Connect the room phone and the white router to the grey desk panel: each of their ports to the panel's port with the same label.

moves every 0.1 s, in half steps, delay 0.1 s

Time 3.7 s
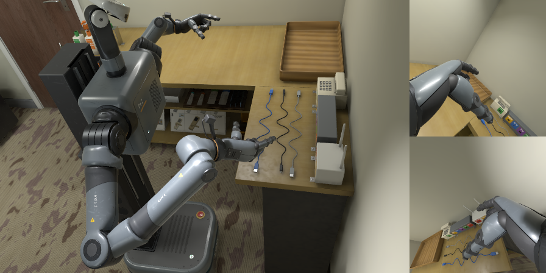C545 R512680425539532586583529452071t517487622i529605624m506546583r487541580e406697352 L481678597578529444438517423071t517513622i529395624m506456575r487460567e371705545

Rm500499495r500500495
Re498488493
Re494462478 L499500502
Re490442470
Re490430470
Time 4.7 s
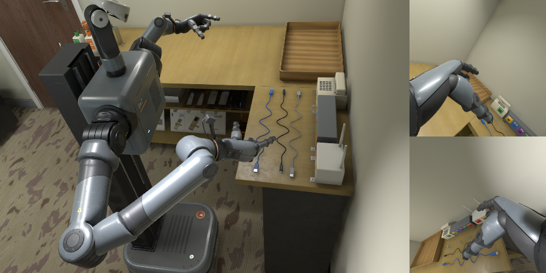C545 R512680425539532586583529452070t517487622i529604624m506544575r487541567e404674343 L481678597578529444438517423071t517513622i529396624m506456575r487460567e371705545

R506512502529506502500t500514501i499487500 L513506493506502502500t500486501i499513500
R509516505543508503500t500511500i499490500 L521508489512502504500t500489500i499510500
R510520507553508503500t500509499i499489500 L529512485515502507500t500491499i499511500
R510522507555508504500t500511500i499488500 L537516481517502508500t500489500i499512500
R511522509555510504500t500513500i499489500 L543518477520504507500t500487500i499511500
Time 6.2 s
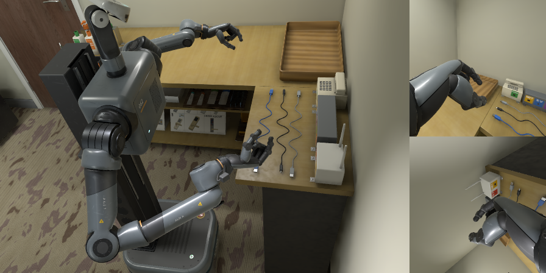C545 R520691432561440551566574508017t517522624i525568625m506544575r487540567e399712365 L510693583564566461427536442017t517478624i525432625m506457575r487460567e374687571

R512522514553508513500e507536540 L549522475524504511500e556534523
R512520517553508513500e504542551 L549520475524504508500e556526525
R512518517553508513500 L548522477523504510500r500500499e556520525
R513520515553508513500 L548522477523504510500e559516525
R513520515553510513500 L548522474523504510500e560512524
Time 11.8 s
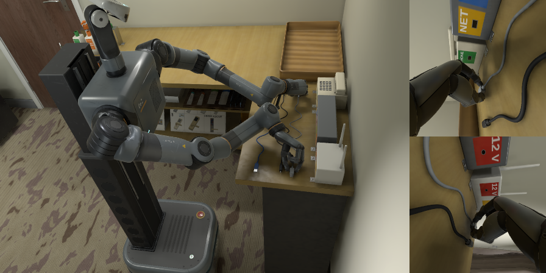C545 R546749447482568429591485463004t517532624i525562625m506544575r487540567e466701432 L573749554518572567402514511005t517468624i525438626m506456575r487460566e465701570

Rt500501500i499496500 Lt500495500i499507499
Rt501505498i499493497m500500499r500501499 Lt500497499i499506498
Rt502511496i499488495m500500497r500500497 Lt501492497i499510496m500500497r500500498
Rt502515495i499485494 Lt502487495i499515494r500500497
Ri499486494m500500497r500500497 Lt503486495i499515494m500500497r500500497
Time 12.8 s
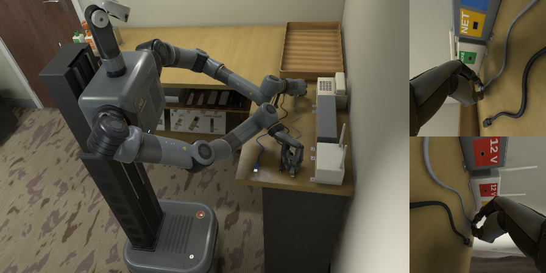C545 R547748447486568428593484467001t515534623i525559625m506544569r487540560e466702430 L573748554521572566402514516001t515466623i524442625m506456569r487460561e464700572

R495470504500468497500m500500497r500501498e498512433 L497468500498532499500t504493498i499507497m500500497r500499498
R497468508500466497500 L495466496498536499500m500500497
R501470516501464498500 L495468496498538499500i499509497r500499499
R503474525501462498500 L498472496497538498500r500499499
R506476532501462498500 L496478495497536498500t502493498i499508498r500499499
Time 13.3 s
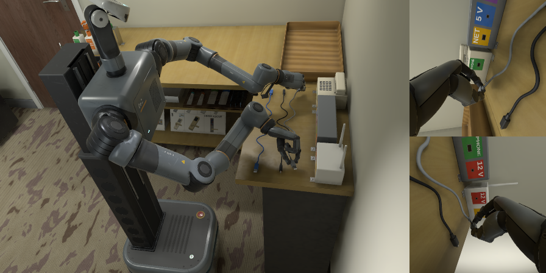C545 R547740449510569428598483498002t516533624i525559625m506544565r487541558e466704413 L573740554540573556412515545002t516467623i525441625m506456565r487459558e457691582

R506478538501464498500 L498478493498536499500t502491498i499509497
R510480543501464498500 L496480492498538499500t502493498i499508497
R512484547501462498500 L496484492497538500500t502492498
R514490554501462498500e511484489 L496490492497536500500t502490498i499510497
R515494562501462498500t502508498i499492498r500501500 L497492490498536499500t502489497i499511496
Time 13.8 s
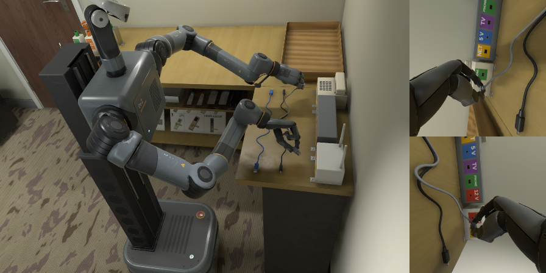C545 R551735461536569437593481532002t516533624i525559625m506544565r487541558e466703406 L573735551557573537432517572002t516467624i525441625m506456564r487458557e453680589

R519496567501462498500m500501499 L497498488498536499500t502493498i499507498
R519498570501462498500t502509497i499491497r500501499 L500498487498536499500t503492498i499508497
R520500573502462497500t502511497i499489496m500501499r500501499 L500500487497538498500t503493498
R519502570502462497500t502512496i499488495m500500499 L500500487497538498500t503492498
R521504559501462498500t503513496i499487495 L501504488497536500500
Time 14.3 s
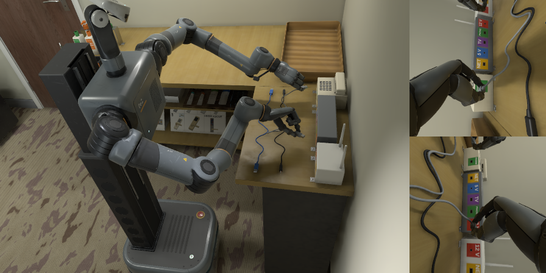C545 R557735481557568454576479562001t516534623i525559625m506545564r486543557e469699408 L573735547568572514461519590002t516467624i525441625m506456564r487458557e454673590

R520510543501462498500t504515495i499486494e512482494 L507508490497536500500t502490497i499510497
R522516524504462498500r500500499 L512516494498536499500t502492498i499508498
R522520507503462500500 L515522497498536499500t502490497i499510497m500499499
R519520495501466498500t504514496e494502472 L518522496497534500500t502492498i499509497r500499499
R517520491501472498500 L517518498499528502500t502493498i499508497
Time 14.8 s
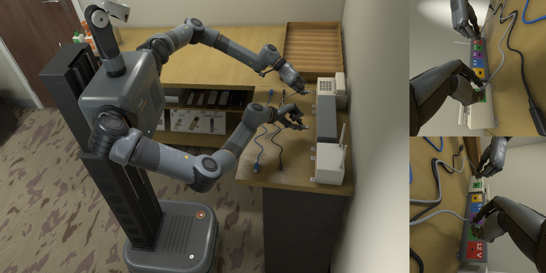C545 R563738490570568476550478584001t515534623i525559625m506545564r486543556e472695406 L576739544569572489493521597002t516466623i525441626m506455564r487458557e463672587

R510516493501478498500 L510512497500520500500m500500501r500500501
R506510495501486498500t504510497i499490496m500500499 L506508499500512500500m500501501
Rt504506498i500494498 L502504501500506500500
Rm500500501r500500501
hold
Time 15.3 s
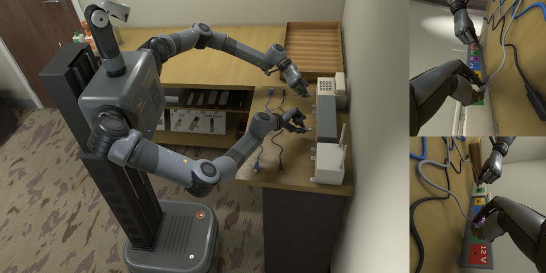C545 R565741489573567487537477590002t517534623i525559625m506545563r486543556e470696402 L578741543567572479507522597002t516467624i525441625m506456565r487458558e470676581

R500500500t502507498
hold
R503500500 L503498500
R507500498499500502500 L508500499
R511498496 L512500497500498497500
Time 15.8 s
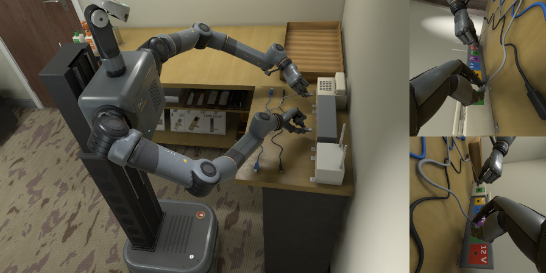C545 R565741489573567487537477590002t517533623i525559625m506545565r486543557e471696403 L579741544567572480507522597002t516467624i525441625m506456565r487458558e470676581

R512500494497500500500 L512500497
R511500496 L511500499501498498500
R508500496 L508500499
R504498498
hold
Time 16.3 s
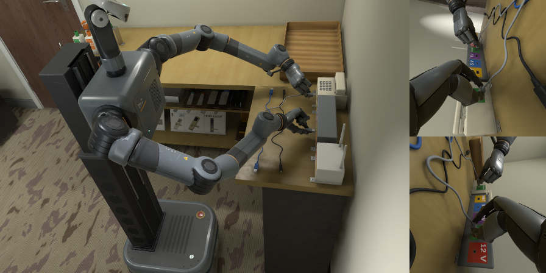C545 R568741488573567486538478590002t517533623i525559625m506545565r486543557e472695404 L582741543568571481506521598002t516467624i525441625m506456565r487458558e472678579

L500498500
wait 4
R500500497
hold
hold
hold
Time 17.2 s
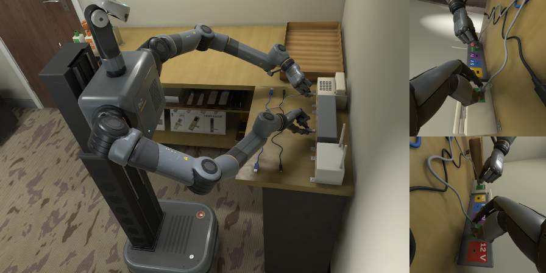C545 R568741487573567486538478590002t517533623i525559625m506545565r486543557e472695403 L582741543568571481506521598002t516467624i525441625m506456565r487458558e472678579

R500500500497500500500t500507498r500500501 L501500498499498502500
R503498500496498502500 L503500500
R504498501497498500500 L504500498497498500500
R506500499 L506500499
R506500499 L506500499
R508498496 L507498498
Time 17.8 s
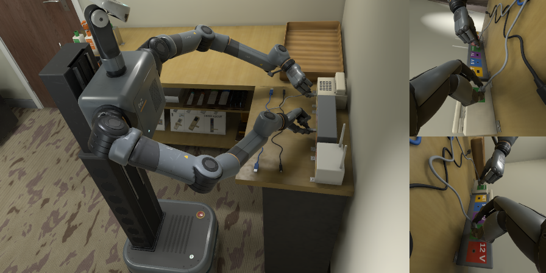C545 R569741487573567485537480591002t516534623i525559625m506545565r486543558e473693404 L583741543568571481504523597002t516467624i525441625m506456565r487458558e473678578

R508500496 L507500498
R510500497t502508499i499492498 L508502499
R508502496t502509498i499491497r500500499 L507502498t503490497i499509497
Rt502511497i499490496m500500499 Lt503489497i499510497r500500499
R506502495t502512496i499488495 Lt503488497i499511496m500500499
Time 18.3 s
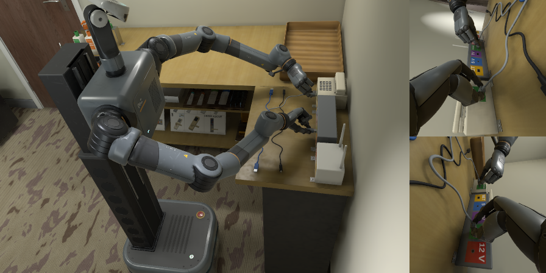C545 R570741487573567485537480591002t516533624i525559625m506545565r486543558e473693405 L584741543568571480504523597002t517467623i525441625m506456565r487458558e474679577

Rt502514495i499487495r500500499 L504500498t503487496i499513495
Rt503515495i499486495 Lt503485495i499515494
hold
Ri499485494 Lt503484495i499515494
R508502496t503523492i498477490 L506502499t504476491i498523489
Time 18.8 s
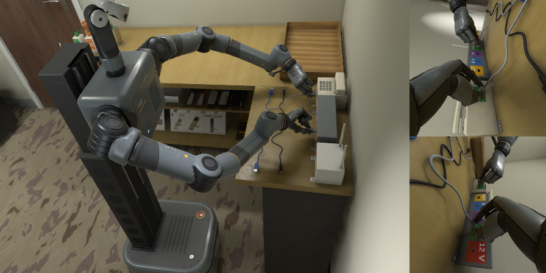C545 R570741487573567485537480591001t516534623i525559625m506545564r486543556e473693405 L584741543568571481504523597001t517466623i525442625m506456564r486458557e474679577

R509502495t504526489i498474487 L508502499t505473489i498526487
R515502494t504527489 L512502497i498526487
R519504492t505527489i498475488 L515502497t506473489
R523504490t505526489 L518502496m500499500
R526506490 L522504494
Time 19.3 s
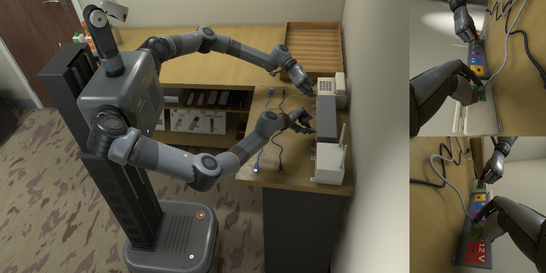C545 R570741487573567486537480591000t516534623i524558625m506545564r486543556e473693405 L584741543568571481504523597000t515465623i524442625m506456564r486458557e475679576

R526506490 L523504493
R530506488 L525504494
R531506486 L525504494
R531508486 L526506495
L526506495t504474489
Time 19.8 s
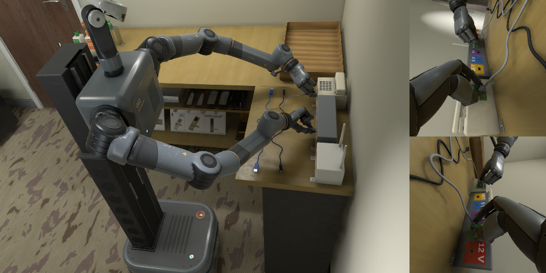C545 R572741487573567486536480591001t517534623i524558625m506545564r486543556e473693407 L586741542568571480504523597001t516465623i524442625m506455564r486458557e477680573

L524504496
R523508487 L518504496
R514508488 L510504497
R511508489 L507502498
R513506490
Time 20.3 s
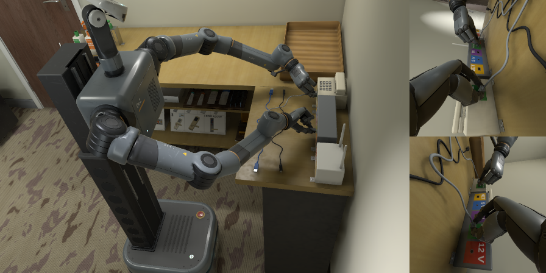C545 R572741487573567486536480591001t517534623i524557625m506545564r486543556e473693406 L586741542568571481504523597000t516465623i524442625m506455564r486458557e477680574

L510502497
hold
R513504493t505527489i498474486 L510502500
Rt505528488i498473485
R515504491t505529488 L510502497
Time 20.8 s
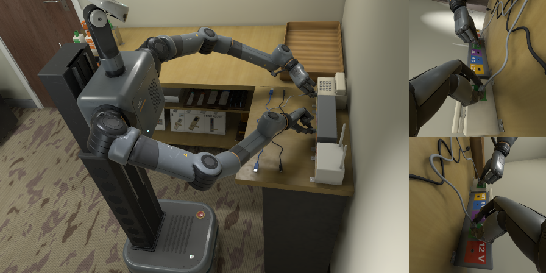C545 R572741487573567486537480591001t516534623i524557624m506545564r486543556e473693406 L586741542568571480504523597000t515465623i524442625m506455564r486458557e476680574

R516504489i498473486
R516506489
R519506489
R523506487
R525506487
R528506486
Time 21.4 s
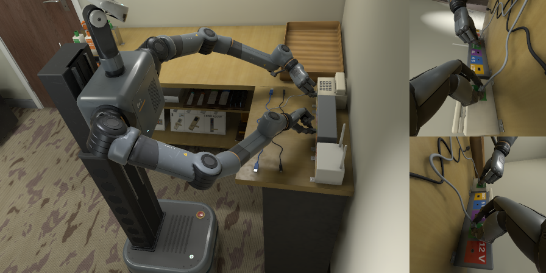C545 R572741487573567486536480591001t516534623i524557624m506545564r486543556e473693406 L586741542568571480504523597000t515465623i524442625m506455564r486458557e476680574

R528506486
R528506486
hold
R525506487
R520506487
R510504490
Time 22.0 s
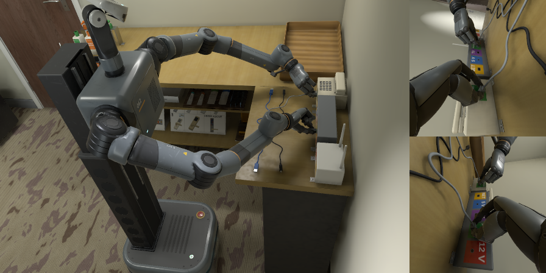C545 R573741487573567486536480591001t516533623i524556624m506545564r486543556e473693407 L586741542568571481504523597000t515465623i524442625m506455564r486458557e476680574

R509504492
hold
R510504490 L510502497
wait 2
R509504492t504522492i498481491 L508502499t505481493i498520491m500500499r500499499
R508502493t504516495i499486494 L507500498t505486496i499515494
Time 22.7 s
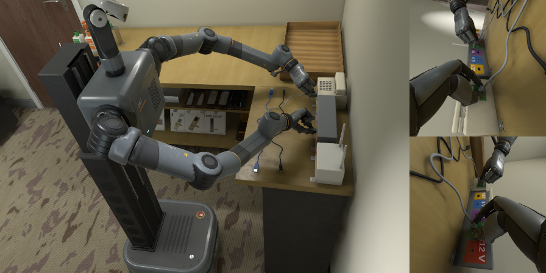C545 R573741487573567486536480591001t515533623i524557624m506545564r486543556e473693406 L586741542568571480504523597000t515465623i524442625m506455564r486458557e476680575

R506502495t503512497i499489496 L504500498t504489497i499512495
R502502497t503509498i499492497 L501500498t503492498i499510497
R500500497t502508498i499494498 L500500500t503493498i499508497
R498500499t502507498i499495498 L498500499t503494499i499507498m500500501r500501501
R499500502t502505499m500500501r500500501 L497500500t503495499i499506498m500501502r500501502
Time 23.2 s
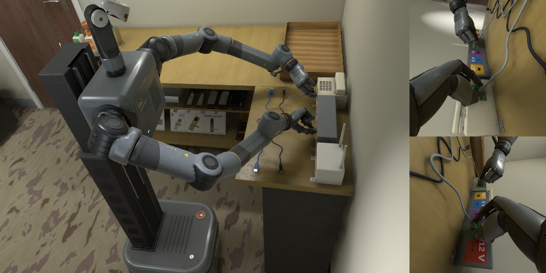C545 R572741487573567485537480591002t516533623i525558625m506545564r486543556e473693406 L586741542568571481504523597002t516467623i525442625m506455563r486457556e476679575

Rt502504500i500496499m500500502r500499502 Lt503495499i500505498m500501503r500501503
Rt502504499m500499503r500499503 Lm500501504r500501503
Rm500499503r500499503 Li500504499
Rt502504499m500500503r500499503 Lt502495499m500500503r500501502
Lt502496499
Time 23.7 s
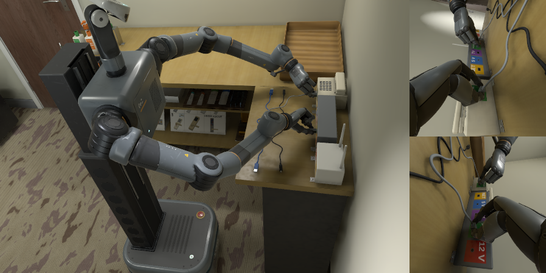C545 R572741487573567485537480591002t516532624i525559625m506544567r487542560e473693406 L585741542568571481504523597002t516467624i525441625m506456567r487458560e475679576

R499500502m500500502 Lm500500502r500501502
R498500503i500497499r500500501
Rm500500502
Rm500500501r500500501 Lm500500501
hold
Lr500500501
Rt502503499i500498499 Lt502497499i500503499
R498496503500504500500t500501500i500499500 L497496500500496500500t500499500i500501500r500500499
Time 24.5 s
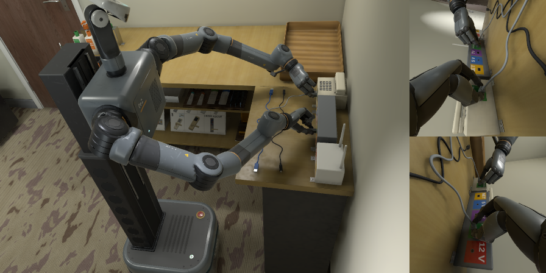C545 R572741487573567485537480591003t516532624i525558625m506544570r487541562e473693406 L585741542568571481504523597002t516467624i525441625m506456570r487460562e475679576

R495492504500510500500t500499500i500501500e505492504 L494492501502490501500t500501500i500499500r500500499
R492484504500518500500t500499500i500502500e507492508 L493484502502480501500t500501500i500498500
R489476501499526502500t500498500i500503500e505498514 L492476501500472500500t500502500i500498500
R487474500499532502500t500497500i500503500e501502521 L488474503502468501500t500503500i500498500
R485476493500536500500t501496500i501506500m500500502r500500502e500504523 L485476503502466501500t501506500i501494500m500500501r500500502
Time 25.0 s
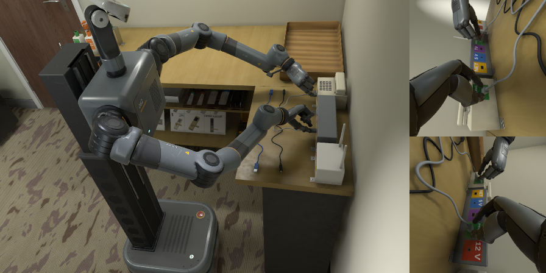C545 R570737487569568474551481584006t515529624i525561625m506544570r487541562e474692408 L584738543569572493487522597006t516469624i525439626m506456570r487460562e470676581

R478482483500538500500m500500503r500499503 L482480504502462501500t501504500m500500503r500500503
R471488472499538502500m500500504r500499503 L477488507502462501500m500500503r500500504
R464494465499538502500r500500502 L471494511502462501500i500499499m500500503
R460498460500538500500t501500500r500500502 L468498516502462501500r500500502
R460498457500538500500m500500501 L468498518502464501500
